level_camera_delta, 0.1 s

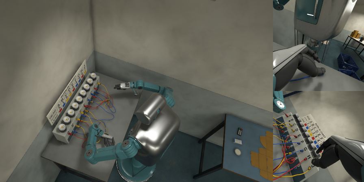R 16 1479 982, -69 70 18, -72 -63 -27, 13, tips 15 27 124, 16 66 126, 6 44 74. L 3 1659 488, 27 56 -78, -94 0 -33, 12, tips 15 -27 124, 15 -67 125, 6 -43 74. Base. Camera 1726, 11 83 54, 99 -14 0

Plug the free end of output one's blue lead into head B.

R500500500t500500501i500500500m500500500 L500510499500500500500t500500500i500500500m500500500 B500500500
